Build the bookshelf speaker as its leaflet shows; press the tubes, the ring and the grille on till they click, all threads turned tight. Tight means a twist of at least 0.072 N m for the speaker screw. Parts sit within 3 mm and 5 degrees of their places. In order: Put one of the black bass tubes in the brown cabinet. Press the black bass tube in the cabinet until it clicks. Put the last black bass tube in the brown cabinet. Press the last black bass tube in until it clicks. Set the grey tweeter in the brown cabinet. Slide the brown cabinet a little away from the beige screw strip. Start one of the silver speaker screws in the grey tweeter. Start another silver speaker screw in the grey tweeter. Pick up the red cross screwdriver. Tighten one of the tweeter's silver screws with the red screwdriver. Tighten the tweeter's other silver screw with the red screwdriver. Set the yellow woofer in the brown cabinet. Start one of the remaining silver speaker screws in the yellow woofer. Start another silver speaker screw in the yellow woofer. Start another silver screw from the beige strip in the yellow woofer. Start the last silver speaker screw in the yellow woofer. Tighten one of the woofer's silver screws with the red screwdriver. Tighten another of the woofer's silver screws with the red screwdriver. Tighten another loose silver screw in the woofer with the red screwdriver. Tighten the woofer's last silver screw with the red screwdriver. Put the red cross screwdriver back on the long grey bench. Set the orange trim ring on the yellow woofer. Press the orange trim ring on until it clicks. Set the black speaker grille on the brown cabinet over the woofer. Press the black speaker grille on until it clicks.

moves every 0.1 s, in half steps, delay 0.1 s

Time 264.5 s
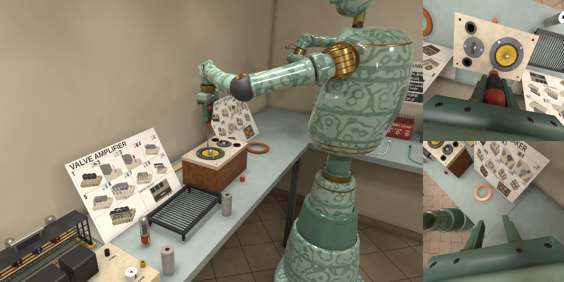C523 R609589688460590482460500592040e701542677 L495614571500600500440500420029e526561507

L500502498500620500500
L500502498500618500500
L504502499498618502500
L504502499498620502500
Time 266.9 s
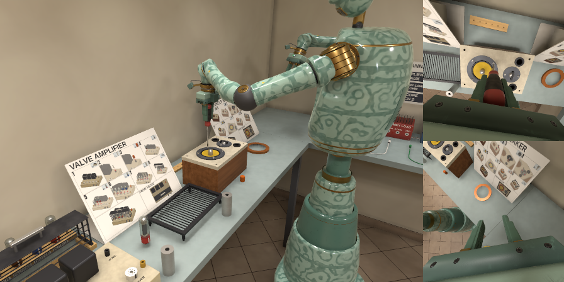C523 R609589688460590482460500592040e701542677 L495613571500600500551500586029e530570510

L502498500500382500500e496490499
L498498498502382498500
L500500498502382498500
L502498500500382500500
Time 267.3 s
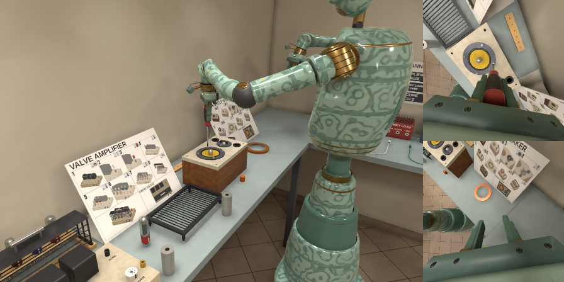C523 R609589688460590482460500592040e701542677 L494613571500600500465500594029e529567508

L502498502500382500500
L502498500502382500500
L500498498502382500500
L500498500500382498500
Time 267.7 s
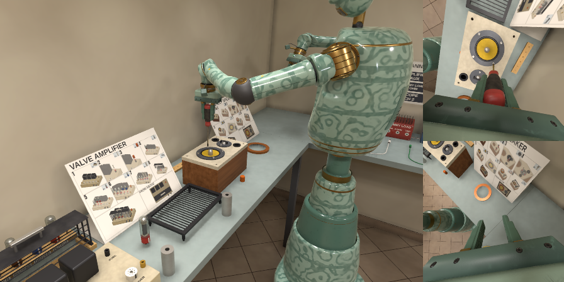C523 R609589688460590482460500592040e701542677 L495613571500600500405500531029e527564507

L500498500500382498500
L500498502500382500500
L500498498502382500500
L502500498502382500500
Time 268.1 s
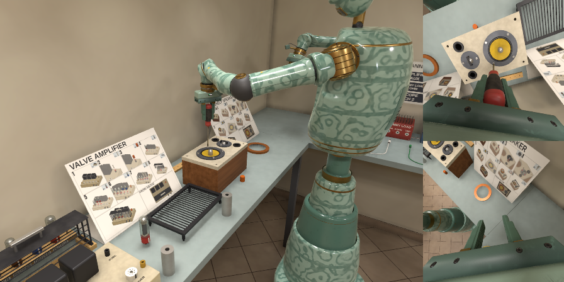C523 R609589688460590482460500592040e701542677 L494613572500600500416500446029e526560507

L502498498502382500500e498492498
L502498502500384500500
L500500502500396500500
L500500498502414500500
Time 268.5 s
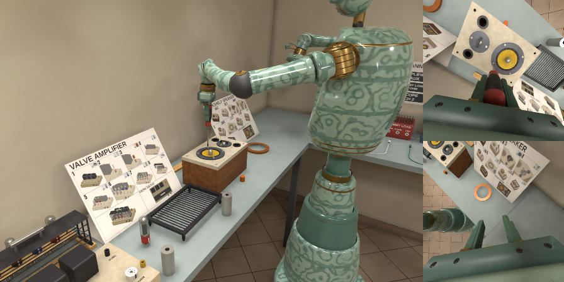C523 R609589688460590482460500592040e701542677 L495613571500600500487500401029e526558506

L500498498502448500500
L502498500500482500500
hold
L500498500500500500500
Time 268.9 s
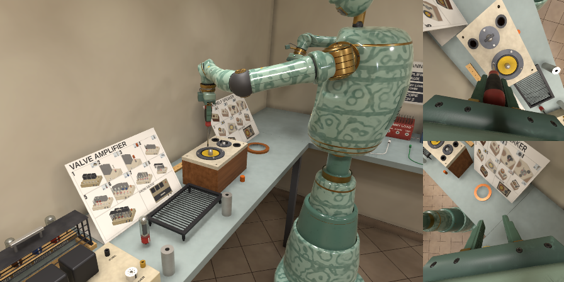C523 R609589688460590482460500592040e701542677 L495613571500600500519500402029e525556506

hold
L500504498
L500510498500506500500
L500510500500538500500
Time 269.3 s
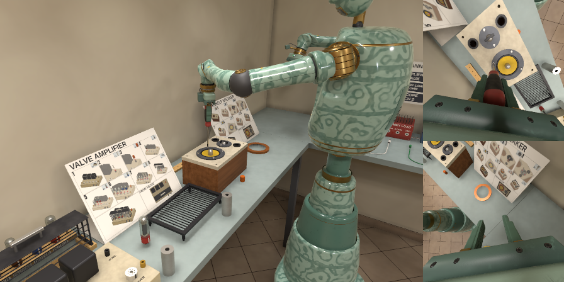C523 R609589688460590482460500592040e701542677 L494614571500600500518500402029e525557506

L502506498500576502500
L502504502498600502500
L500504500498612500500
L500504500498608500500
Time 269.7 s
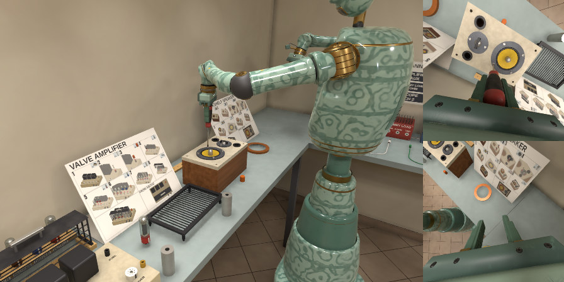C523 R609589688460590482460500592040e701542677 L495614571500600500461499408029e526559506

L500504498500596500500
L500504498500578500500
L500504498500562500500
L500504498500556500500
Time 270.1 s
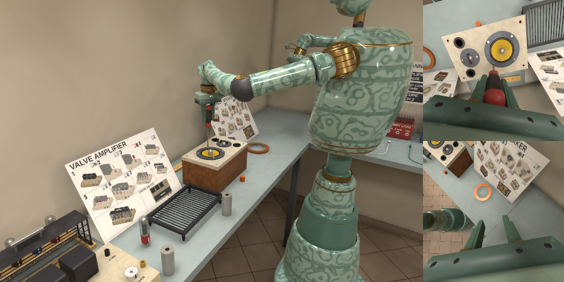C523 R609589688460590482460500592040e701542677 L495614571500600500413500451029e527561507

L500504498500554500500
L500504500498554500500
L500504500498554500500
L500504498500554500500
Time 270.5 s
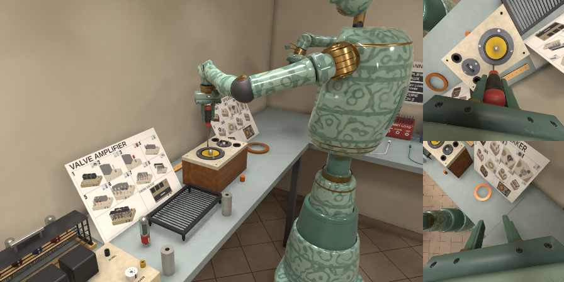C523 R609589688460590482460500592040e701542677 L494614571500600500401500489029e527562507

L504504497500552502500
L502504498500540502500
L500504498500526500500
L500504500498522500500
